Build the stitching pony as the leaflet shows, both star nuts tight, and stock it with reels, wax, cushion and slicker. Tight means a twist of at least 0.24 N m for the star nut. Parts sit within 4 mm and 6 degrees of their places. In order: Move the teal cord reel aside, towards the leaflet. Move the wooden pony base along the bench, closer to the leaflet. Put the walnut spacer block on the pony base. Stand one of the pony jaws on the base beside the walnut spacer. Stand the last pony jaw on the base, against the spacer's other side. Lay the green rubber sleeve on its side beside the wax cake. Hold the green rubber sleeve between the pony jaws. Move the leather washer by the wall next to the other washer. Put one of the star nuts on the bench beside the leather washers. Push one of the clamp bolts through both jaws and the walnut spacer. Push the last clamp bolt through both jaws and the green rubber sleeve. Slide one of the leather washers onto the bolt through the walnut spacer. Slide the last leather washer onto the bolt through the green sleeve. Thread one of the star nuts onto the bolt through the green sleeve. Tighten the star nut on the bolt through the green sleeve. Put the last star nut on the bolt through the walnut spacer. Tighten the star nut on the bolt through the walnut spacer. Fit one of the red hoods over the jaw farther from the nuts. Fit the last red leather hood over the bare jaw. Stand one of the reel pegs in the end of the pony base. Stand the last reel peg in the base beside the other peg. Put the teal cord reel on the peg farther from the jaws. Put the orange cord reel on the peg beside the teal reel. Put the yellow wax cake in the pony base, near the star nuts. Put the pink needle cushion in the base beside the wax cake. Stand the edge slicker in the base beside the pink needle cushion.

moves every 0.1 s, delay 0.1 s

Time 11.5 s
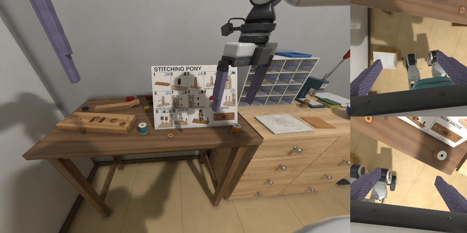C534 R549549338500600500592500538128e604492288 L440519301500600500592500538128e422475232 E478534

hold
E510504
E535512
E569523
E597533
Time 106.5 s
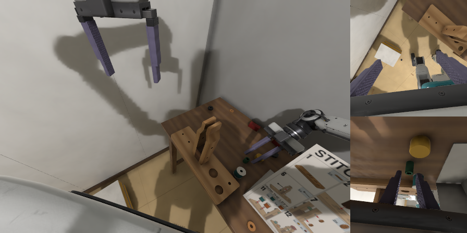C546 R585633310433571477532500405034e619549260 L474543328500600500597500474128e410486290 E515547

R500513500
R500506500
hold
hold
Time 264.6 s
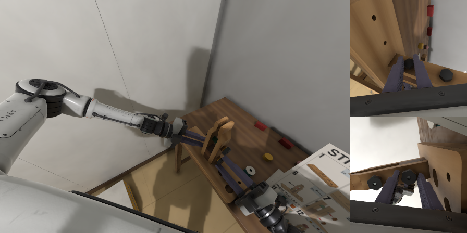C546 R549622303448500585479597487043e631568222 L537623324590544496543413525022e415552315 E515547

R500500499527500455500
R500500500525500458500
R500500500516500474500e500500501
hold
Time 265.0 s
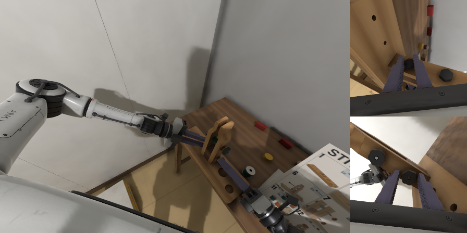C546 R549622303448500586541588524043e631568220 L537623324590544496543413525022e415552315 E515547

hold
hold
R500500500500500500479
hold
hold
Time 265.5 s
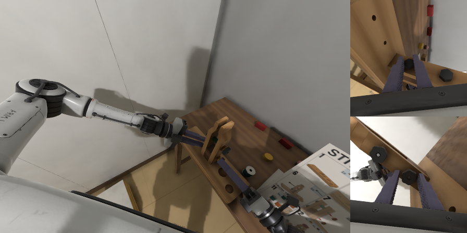C546 R548622303448500585543586526043e631568220 L537623324590544496543413525022e415551315 E515547

hold
hold
hold
R500500500494500510500
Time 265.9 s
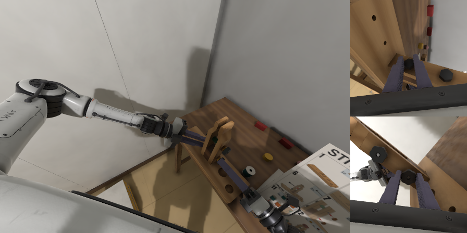C546 R548622303448500585543586526035e631568220 L537623324590544496543413525022e415552315 E515547

R500500501482500529500
R500500501475500541500
R500500500473500544500
R500500500473500545500
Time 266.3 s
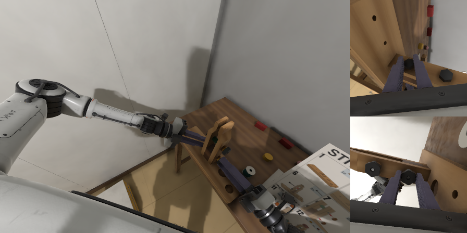C546 R549622303448501585500600499035e631568221 L537623324590544496543413525022e415552315 E515547

R500500500473500545500e500498506
R500499500473500545500
R500499500473500545500
R499499500473501546500
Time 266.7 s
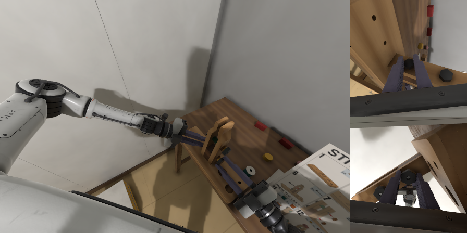C546 R549622303448501585438569462035e631567222 L537623324590544496543413525022e415552314 E515547

R500500500473501546500
R500499501473500545500e500498506
R500499501473500545500
R499499500473501545500
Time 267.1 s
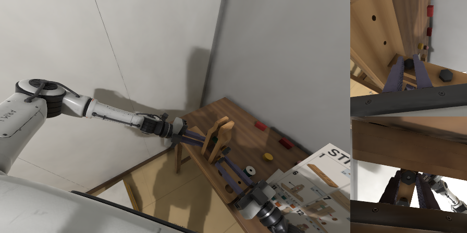C546 R549622303448501585415495448035e631566224 L537623324590544496543413525022e415551315 E515547

R500499500473501546500
R500499500473500546500e499499506
R500500501473500545500
R500500500480500535500
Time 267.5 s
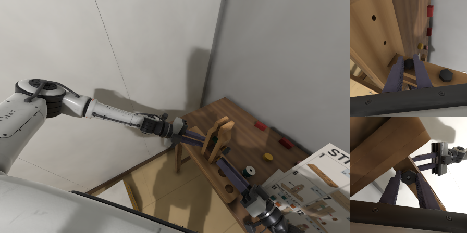C546 R548622303448501585444424467035e631566225 L537623324590544496543413525022e415552315 E515547

R500499500491500517500
hold
hold
hold
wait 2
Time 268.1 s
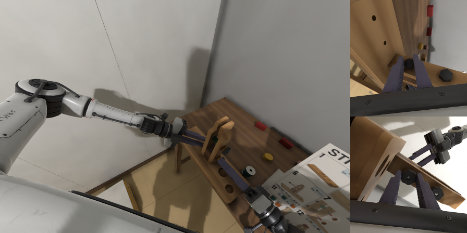C546 R548622303448501585463409479035e631566226 L537623324590543496543413525022e415551315 E515547

hold
hold
R500499500500500500510
R500499500500500500509
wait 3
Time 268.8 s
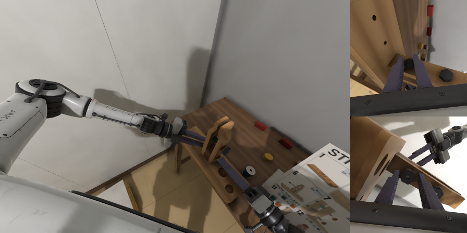C546 R549621303448501585463410479044e631565226 L537623324590543496543413525022e415552315 E515547

hold
R500500500507500490500
R500500500518500472500
R500500500525500459500
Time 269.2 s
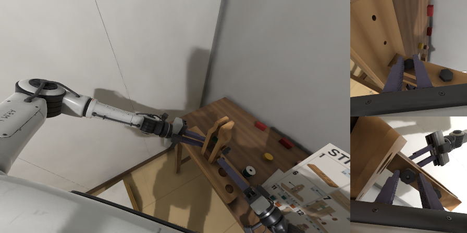C546 R548621303448500585453417471044e631566226 L537623324590544496543413525022e415551315 E515547

R500500500527500455500e500500499
R500500500527499455500
R500500500527499455500
R500501500527500455500
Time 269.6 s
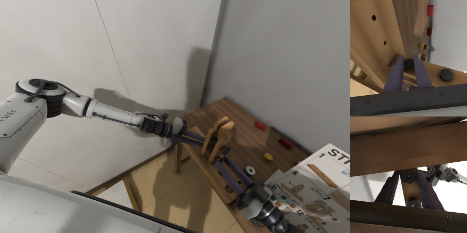C546 R549621303448501585416481449044e631566224 L537623324590544496543413525022e415551315 E515547

R499500500527500456500
R500499500528499455500e500500500
R500500499528499455500
R500500500527500455500
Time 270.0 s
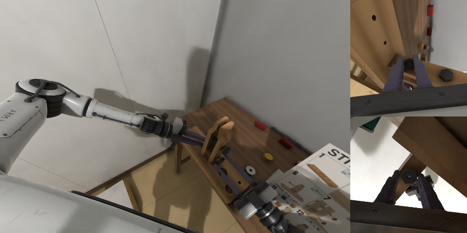C546 R548621303448500585431558457044e631567223 L537623324590544496543413525022e415551315 E515547

R500501500527500455500
R500500500527499455500
R500501500527499455500e500500499
R500500500527500455500
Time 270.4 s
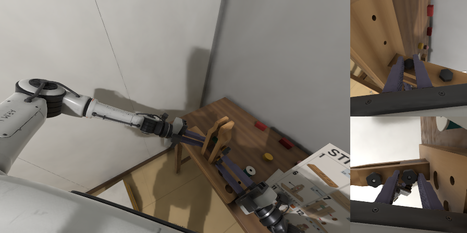C546 R548621303448501585488599492044e631568221 L537623324590544496543413525022e415551315 E515547

R500500500528500455500
R501500500521500465500
R501500500510500484500
hold
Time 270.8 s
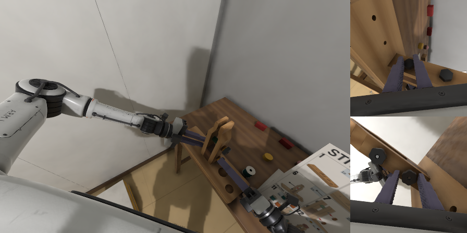C546 R549621303448501586543587525044e631568220 L537623324590544496543413525022e415551315 E515547

hold
hold
hold
R500500500500500500479
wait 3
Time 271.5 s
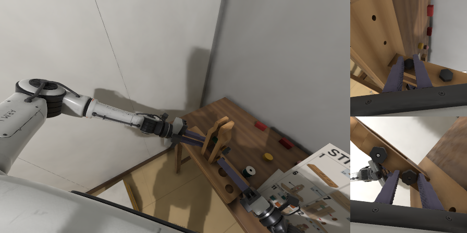C546 R548621303448500585543586526042e631568220 L537623324590544496543413525022e415551315 E515547

hold
hold
R500499501498500503500
R500499501488500519500
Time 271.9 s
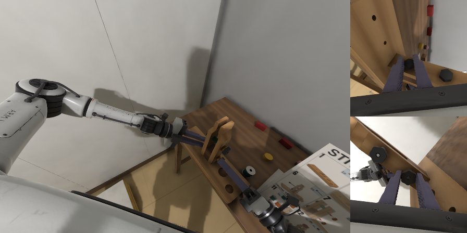C546 R549622303448500585543586526035e631568220 L537623324590544496543413525022e415551315 E515547

R500500500478500536500e500498505
R499500500474500543500
R499500500473500545500
R499499500473500545500
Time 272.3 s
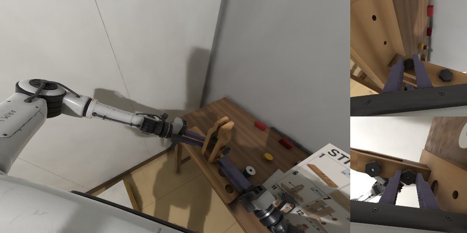C546 R549622303448501586500600499035e631568221 L537623324590544496543413526022e415552315 E515547

R499499500473500545500
R499499500473500546500e500498506
R500499501473500546500
R500499501473500545500
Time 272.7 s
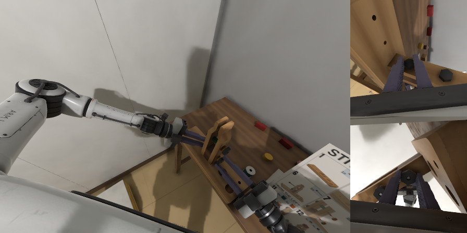C546 R548622303448501586438568462035e631567223 L537623324590543496543413525022e415552315 E515547

R499499500473500545500
R499499500473501545500
R499499500473500545500e500498506
R500498501474500546500
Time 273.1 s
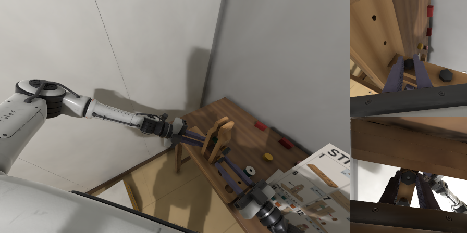C546 R548622303448502586415495448035e631567223 L537623324590543496543413526022e415552314 E515547

R500498501474501546500
R500499500473501545500
R500499500475500542500
R500499501485500527500
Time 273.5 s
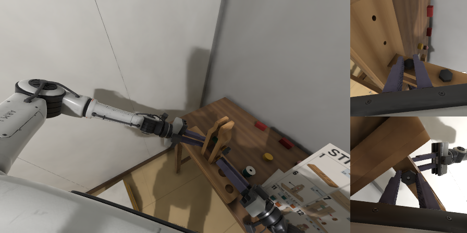C546 R548622303448502586444424467035e631566225 L537623324590543496543413526022e415552314 E515547

Re499500505
R500499500
hold
R500499500501500501510
